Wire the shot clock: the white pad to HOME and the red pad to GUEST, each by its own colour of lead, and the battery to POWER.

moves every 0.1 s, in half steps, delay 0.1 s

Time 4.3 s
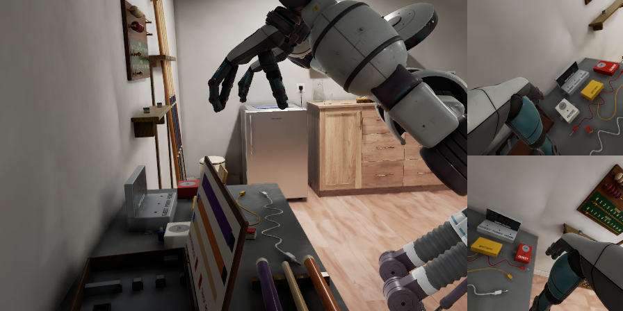C512 R523529626500600500403500524119t521486652i530630654m506630655e575491730 L508522495500600500597500477119t521514652i530370654m506370654e602546445

hold
B497498506
B488494521
B478489540
B471486552
B471485551
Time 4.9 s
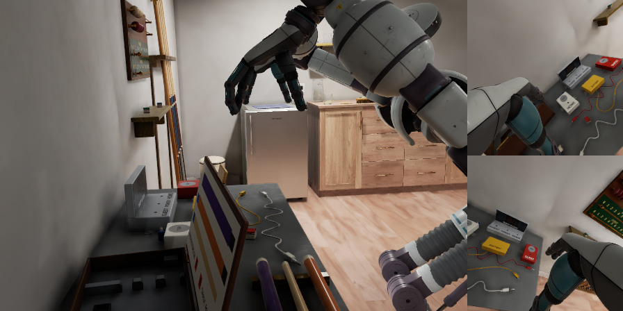C512 R530529613501600500401501514119t521486652i530630654m506630655e571491723 L526522482500600500599500487119t521514652i530370654m506370654e626546441

B477489539
B489494520
hold
hold
hold
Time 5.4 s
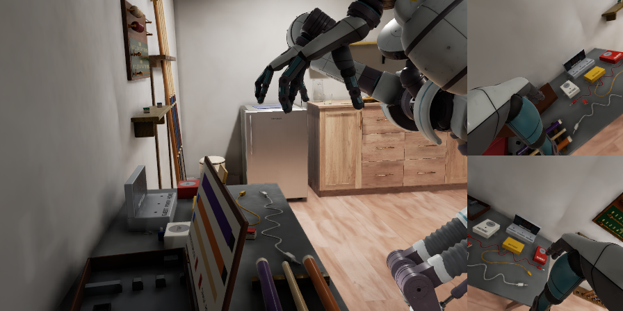C512 R536529605500600500400500507119t521486652i530630654m506630655e570491717 L542522474500600500600500494119t521514652i530370654m506370654e644546440

hold
hold
hold
hold
hold
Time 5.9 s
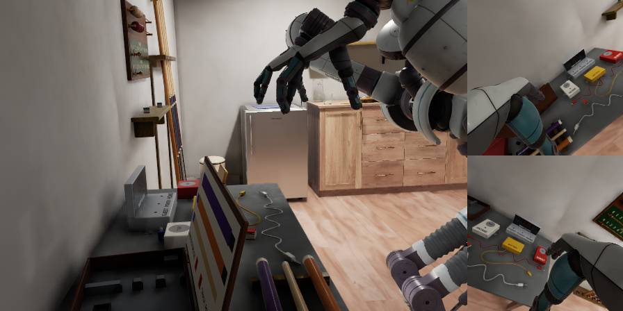C512 R536529605500600500400500507119t521486652i530630654m506630655e570491717 L542522474500600500600500494119t521514652i530370654m506370654e644546439

hold
hold
Lm500501500
Li498500500m500515501
Li495500500m500553484
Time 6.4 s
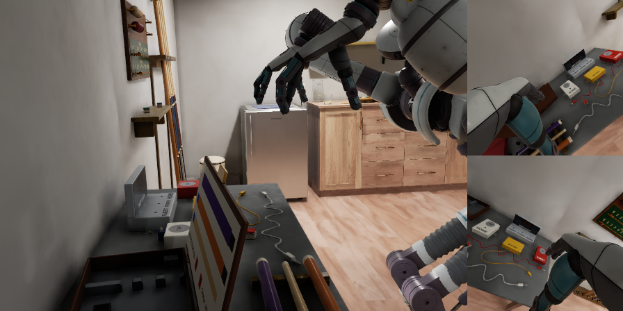C512 R536529605500600500400500507119t521486652i530630654m506630655e570491717 L542522474500600500600500494119t521514652i529370654m506374655e644546439

Li493500499m502570455
Li494500499m503553446
Lm502522461
hold
Lm500502492
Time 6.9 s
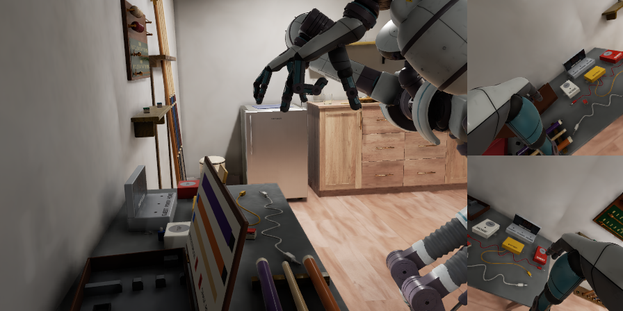C512 R536529605500600500400500507119t521486652i530630654m506630655e570491717 L542522474500600500600500494085t521514652i522371653m508446599e644546439

Lm500500494
hold
hold
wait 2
Ri498500500m500490500
Ri496500500m500463493
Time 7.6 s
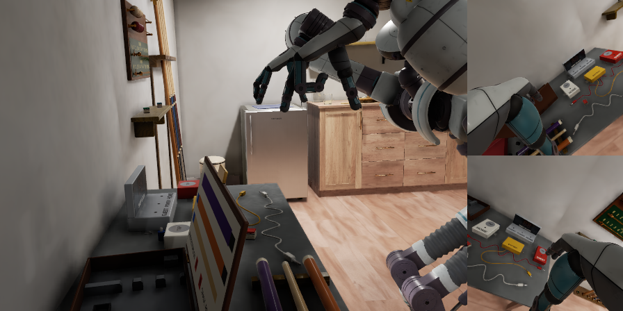C512 R536529605500600500400500507119t521486652i529630654m506628655e570491717 L542522474500600500600500494085t521514652i522371653m508446593e644546439

Ri493500499m501436468
Ri494500499m502440450
Rm503465449
hold
hold
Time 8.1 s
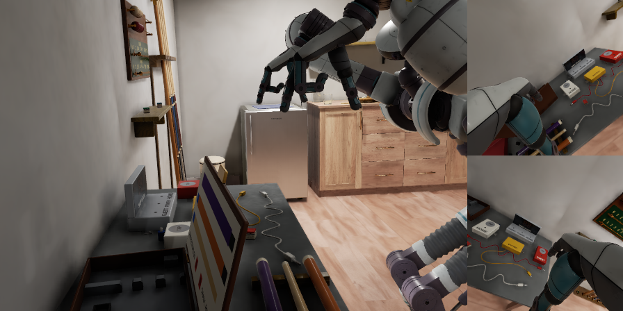C512 R536529605500600500400500507086t521486652i522629653m508555596e570491717 L542522474500600500600500494085t521514652i522371653m508446593e644546439

Rm500500496
Rm500500499
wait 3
R494510501503500500500t500503501i499489502 L497502500t500497501i500511502
R487524501507500500500t500507501i499486502 L496504499t500493501i500514502
R473548501514502500500t500510501i500485501 L493510500500498500500t500490501i500515501
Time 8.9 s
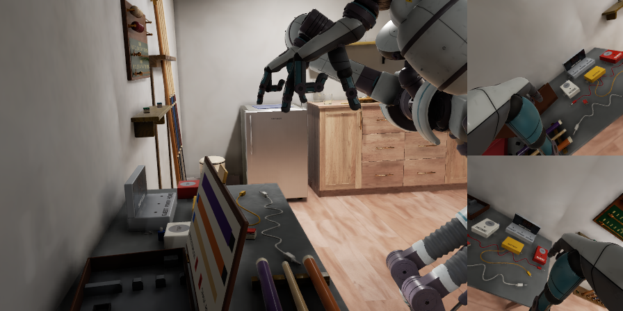C512 R535531605501600502400500507078t522489653i521620654m508554593e569492716 L542522474500600500600500494077t522511653i522380654m508446593e644546439

R461568500522502500500t500510500i500488500 L488514499t500490500i500511500
R453586501526504501500t500510500i500489500e474512457 L483518500500496500500t500490500i500511500
R447594502529504501500t500510500i500490500e472512449 L480522501t500490500i500511500
R446598504530504502500t500511500i500490500e469520447 L477526501500496500500t500489500i500511500
R446600504530504502500t500511500i500489500e467526443 L473530501500494500500t500489500i500510500
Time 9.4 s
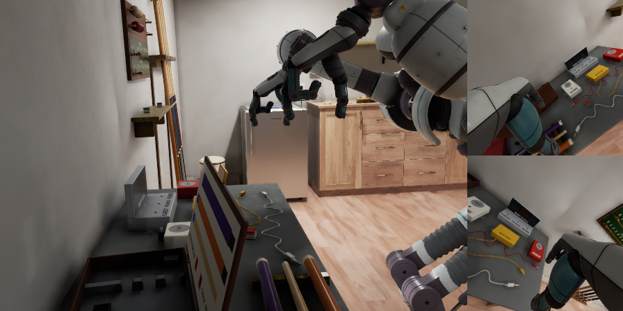C512 R524552607501597524401499510052t522506653i521602654m508554593e562496705 L538527474500600500600500496051t522494653i522399654m508446593e644546439

R446600504530502502500t500511500i501489500e469526437 L468534500500494500500t500489500i500510500
R447600502530502502500t500511500i501489500e471522433 L468536500500494500500t500489500i501511500
R447600502530502502500t500511500i501489500e479500425 L470534501502494501500t500489500i501511500
R449596503529502503500t500510500i501491500e482498424 L472532502500494503500t500490500i501510500
R453594504525502503500t500510500i500496500e479518432 L476530500499496502500t500490500i500504500
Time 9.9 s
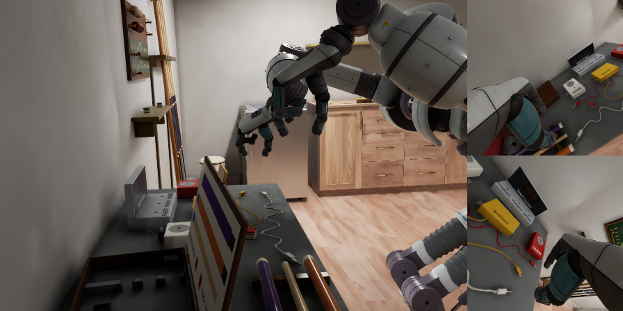C512 R510577609502587550401496512027t522523653i523585655m508554593e555499687 L530536474500600500600500502027t522477653i523415655m508446593e644545439

R459592503520502502500t500510500i500497500e476538440 L478524500499496502500t500490500i500503500
R466584503516502501500t500500499e479540449 L482518502500496500500t500500499i500502500
R473574503513500502500t501508498i502488497m500500497 L487516501t501492498i502512497m500500498
R482550502508500503500t500501500i500499500m500500499 L493510500t500499500i500501500m501500500
R490532500503500502500t500502501m500500501 L494506501t499498501m500500501
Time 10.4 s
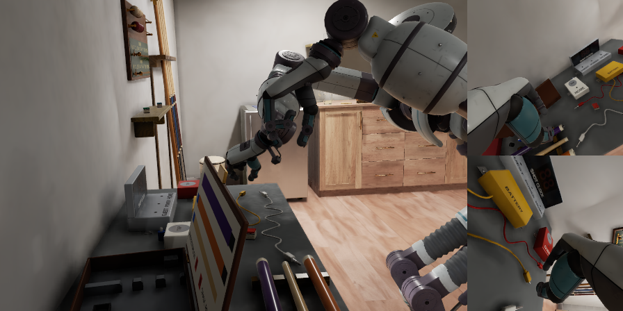C512 R502597610503579561401493513013t522533652i524577653m508554591e550509676 L526541474501600500600499505012t522467652i524423653m508446592e644544439

Rt499501501m500500502 Lt499499501
R500506500t500505499i501495499m501500500 Lt500494499i500506499m500500499
Rt501515496i502485496m500500496 Lt501484496i502516496m500501496
Rt500502500i499500500m500500499 Lt500498500i499500500m501500500
Rt499496502i498507502m500500501 L501500498500498500500t500504502i499492502m500500502
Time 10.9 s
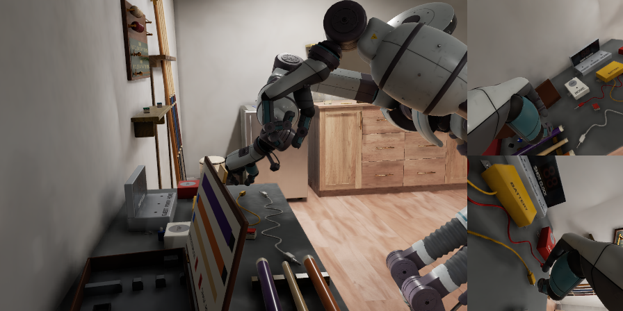C512 R502599610502579562401493513002t522541651i524572652m509554591e550510675 L525541474500600500600500505000t522458651i525429652m509446591e644544439

R500504500t499493502
R500510500500502500500 Lt500504501
R503522500
R503530500500502500500i500501500
R503534500e496516492
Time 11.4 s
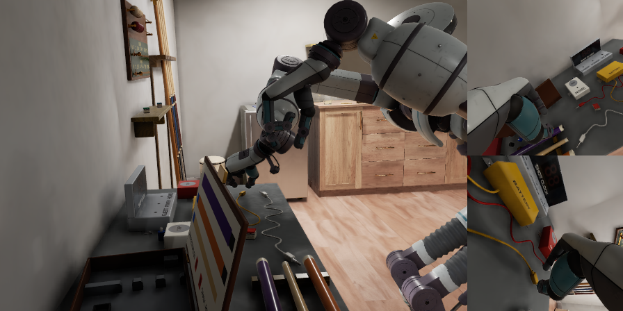C512 R502602610503579561401493514013t521535653i523581655m509554593e549513675 L525541474500600500600500505013t521466653i523418655m509446593e644544439

R500530500
R500522500
R500514500500502500500
R500508500
R500506500
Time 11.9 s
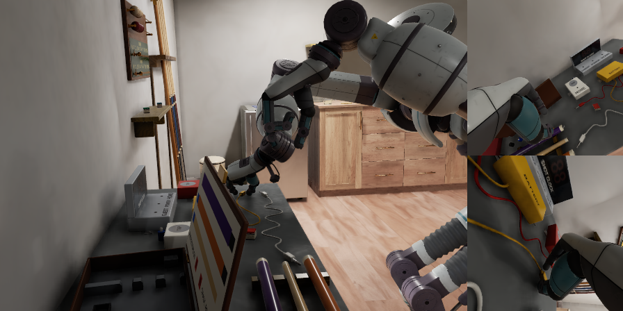C512 R502607609504579562401493515013t520535653i523582655m509554593e549515673 L525541474500600500600500505013t521466653i523418655m509446593e644544439

hold
Rt502498501
Rt503498501 L499500502
hold
Rt503500501i500497500
R499506504t502504501i500494500
Rt502504500i501494500
Rt502506500i501494500
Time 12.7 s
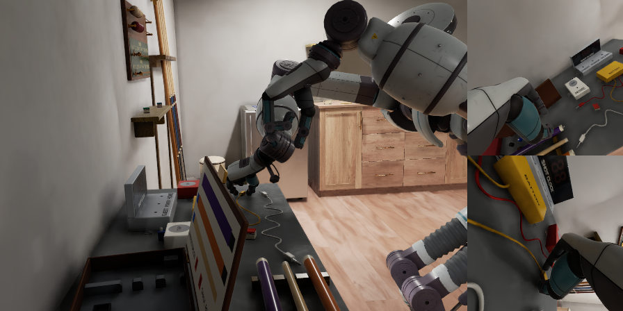C512 R502607609504579562401493515009t519537654i523578655m509554593e549516673 L526541474500600500600500505013t521466653i523418655m509446593e644544439

Rt503506500i501494500
Rt503506500i501494500
Rt503506500i501493500
Rt502503499i500496499
Rt503508498i502491497m500500499
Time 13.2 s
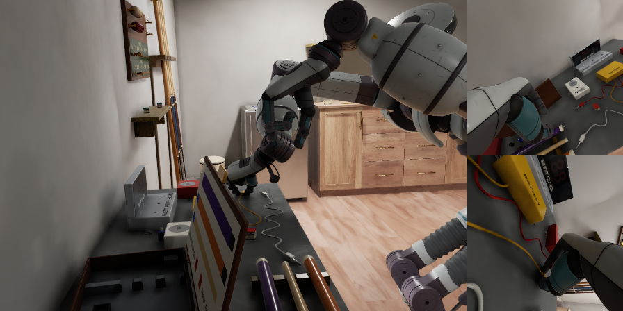C512 R502607610503579562401493515002t519541654i524573656m509554593e549516673 L525541474500600500600500505013t521466653i523418655m509446593e644544439

Rt504515495i503485494m500499496
Rt504518494i503482493
Rm500500496
Rt503516495i503482494m500500496
Rm500500496
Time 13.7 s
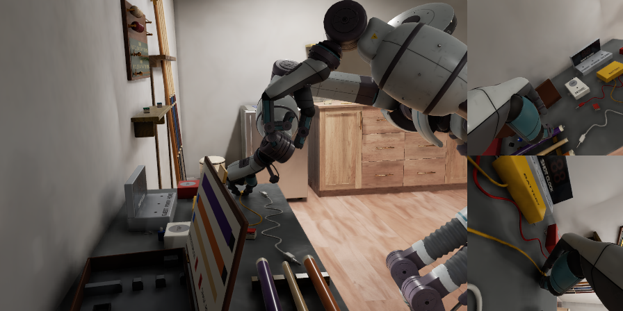C512 R502608610503579562401492515000t519544653i524572655m509554588e549516673 L525541474500600500600500505013t521466653i523418655m509446593e644544439

R502504501m500500496
R503498500
R501488498m500500496
R500466497496500499500
R493444495490500500500t504511497i502488496m500500497e510466524
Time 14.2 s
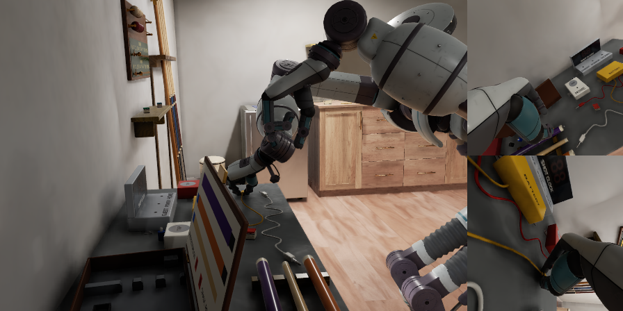C512 R502606609503579562401493515000t518543653i524571655m509554582e549514674 L525541474500600500600500505013t521466653i523418655m509446593e644544439

R487430494479500502500t504507498i501492497m500501498e513464541
R481426489468500504500m500501498e516468557
R472430488461502507500t504509498i501491497m500502498
R467440484459502506500t503512497i501490497m500501499
R460450480459500506500t504513497i502489497
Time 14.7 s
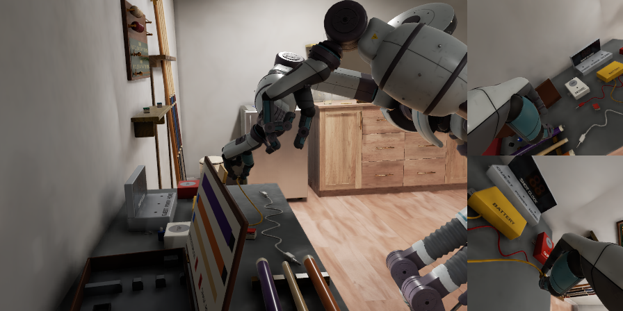C512 R497589606500591541402493517001t519542653i524571655m509556578e552508687 L525541474500600500600500505013t521466653i523418655m509446593e644544439

R454460475459500506500t503515496i502487496e508508545
R447470471461500507500t504516495i503485495
R442478467461500507500t504518495i503483494
R441486466458500507500
R438488466458502507500i502484494
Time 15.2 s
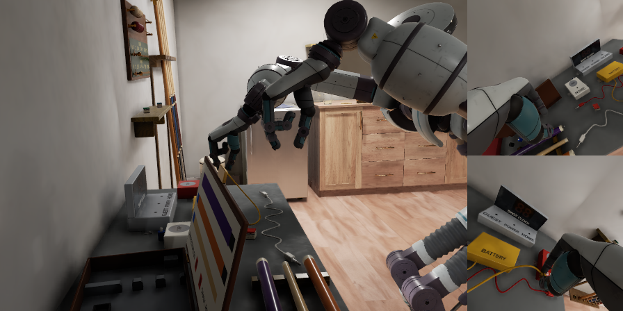C512 R484581597495600508402494520000t519543653i525570655m509556578e553514696 L525541474500600500600500505013t521466653i523418655m509446593e644544439

R438490466458502507500e498540520
R439492465460500509500e497540515
R439490465460500509500e497546515
R439494465458500507500e495554511
R438490464457502509500e495552507
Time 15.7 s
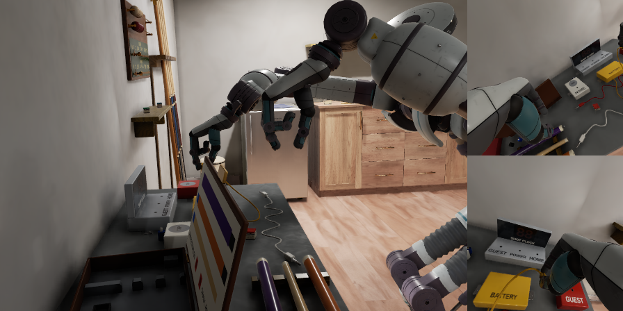C512 R469577587490596473403496523000t519543653i525570655m509556578e552524699 L525541474500600500600500505013t521466653i523418655m509446593e644544439

R438494464457502509500e494552501
R439496462458500507500
R437502461458500507500
R435514460460500509500t506517494
R437528461463502508500e494572477
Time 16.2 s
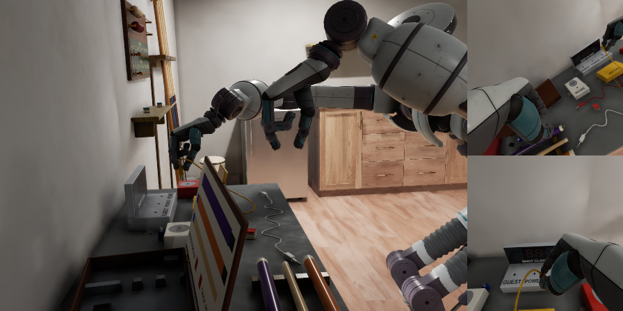C512 R452575577484580442403499525000t518543653i525570655m509556578e550539697 L525541474500600500600500505013t521466653i523418655m509446593e644544439

R446544465468502507500e495568472
R460554470475502504500e497564473
R472558478482500505500e499560477
R478554482488500504500e501550481
R484538489490502503500t506515496i501487496
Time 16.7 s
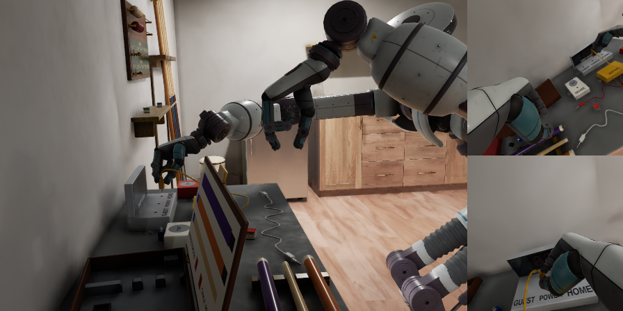C512 R440586569481564426403500525000t519543653i525570655m509556578e550553691 L525541474500600500600500505013t521466653i523418655m509446593e644543439

R490526493t506513496i501489496
R495512497t506509498i501494498
R498504499499500502500i501493498
R500500500
Rt503509498
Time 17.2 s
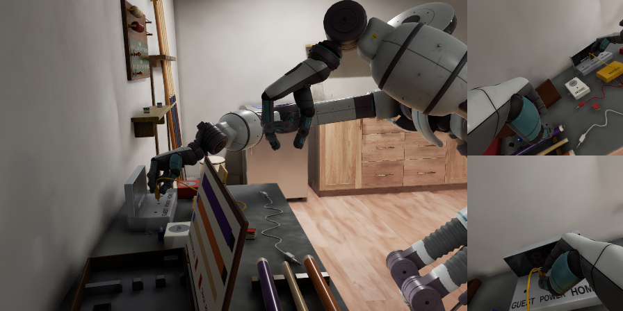C512 R438590568479562424403500526001t521542653i524571655m509556578e550557689 L525541474500600500600500505013t521466653i523418655m509446593e644544439

hold
hold
R502502501500500503500
R502504504503500507500
R502508511505500513500
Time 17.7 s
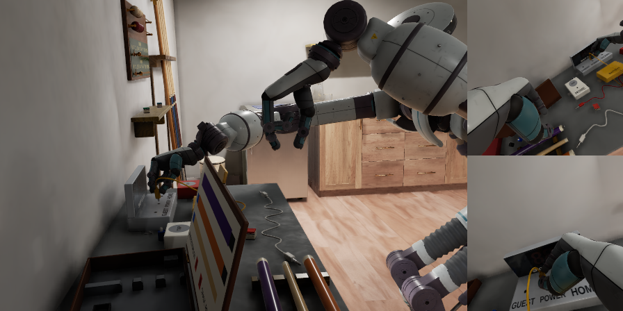C512 R439590568478561424403498526002t521542653i524571655m509556578e550557690 L525541474500600500600500505013t521466653i523418655m509446593e644544439

R502510514507498517500
R502512511t502510497i501491497
R500510503501500506500t502509498i501492498
R501510498
hold
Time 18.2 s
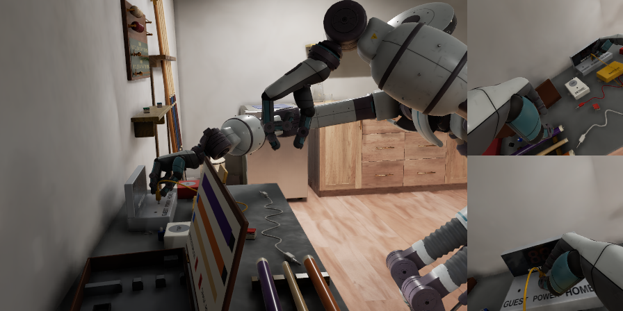C512 R439593570473562426404488525001t520542653i524571656m509556578e551562692 L525541474500600500600500505013t521466653i523418655m509446593e644544439

Ri501492497
Rt502511497i501490497
R498504499t502509497i501492497
hold
Rt502511497i501491497
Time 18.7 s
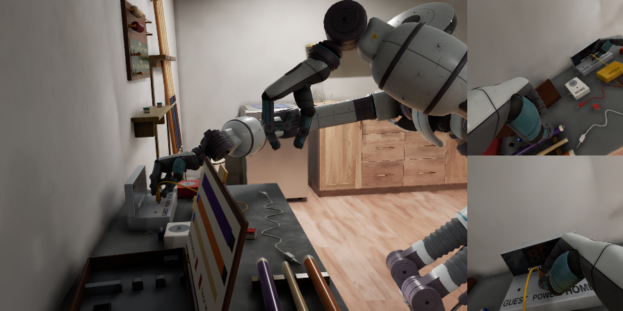C512 R439593570473562426404488525001t520542653i524571655m509556578e551562692 L525541474500600500600500505013t521466653i523418655m509446593e644544439

Rt502514496i502488496
Rt503520494i503482494m500500501
R500504500t504522493i504479492
R500508500t504525492i504477491
R498512499e500498497
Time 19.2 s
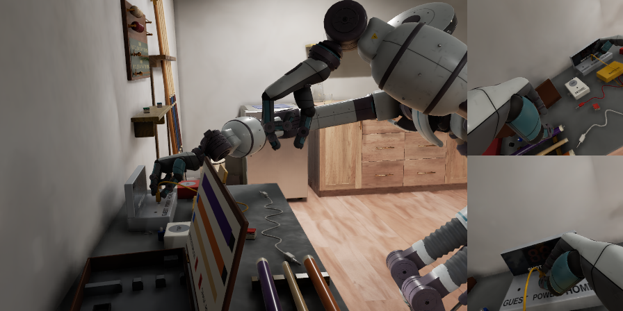C512 R439594570473562426404489525000t520543653i525570655m509556579e551562692 L525541474500600500600500505013t521466653i523418655m509446593e644544439

R498514499m500500499
R497516498t503524491
R497522498
R497522498
R497520498
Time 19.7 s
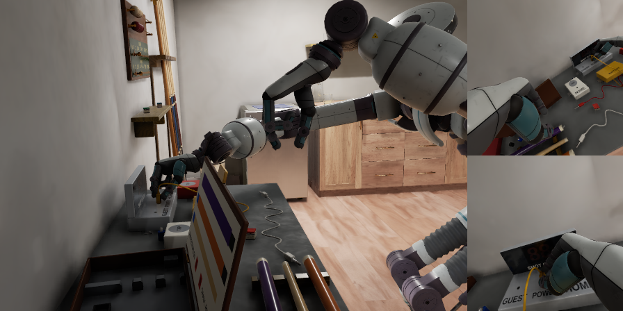C512 R439595570473562426404488525000t520543653i524571655m509556578e551563692 L526541474500600500600500505013t521466653i523418655m509446593e644544439

R497524498
hold
R497524498
hold
R497524498
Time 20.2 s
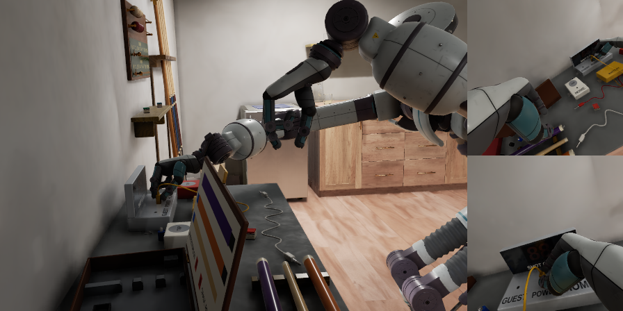C512 R439596570473561426404488525000t521544653i524571655m509556578e552563691 L526540474500600500600500505013t521466653i523418655m509446593e644544439

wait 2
R497520498
R497516498
R498508499
R500500497
R500496497
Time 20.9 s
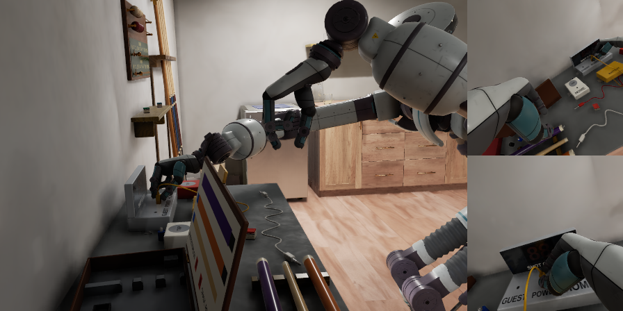C512 R439595570473562426404488525000t521544653i524571655m509556578e551563692 L526541474500600500600500505013t521466653i523418655m509446593e644544439

R501494498
R500494500
hold
hold
R500496500t502512497i502488496
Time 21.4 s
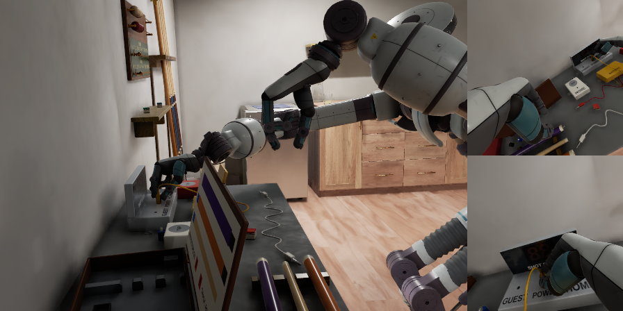C512 R439595570473562426404489525000t519543653i524571655m509556578e551563692 L525541474500600500600500505013t521466653i523418655m509446593e644543439

Rt501500500i500499500
R500496500t500499500i500501500
hold
Rt501500499i500501499
hold
Rt501496500i499505500m500500501
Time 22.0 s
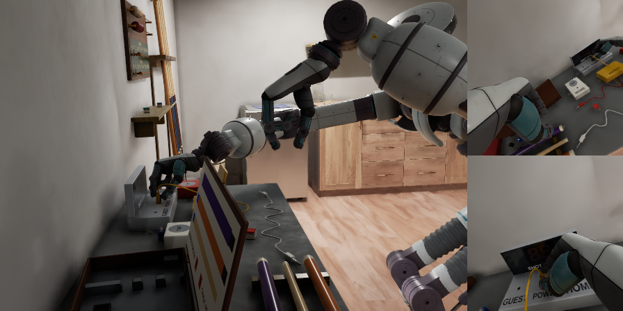C512 R439594570473562426404489525004t519541653i524573655m509556578e551562692 L525541474500600500600500505013t521466653i523418655m509446593e644543439

Rt502492500i499510500m500500502
Rt502492501m500498509
Rt501496500i499505499m500499506
Rt501500500i500501500m500499508
Rt500501500m499500506
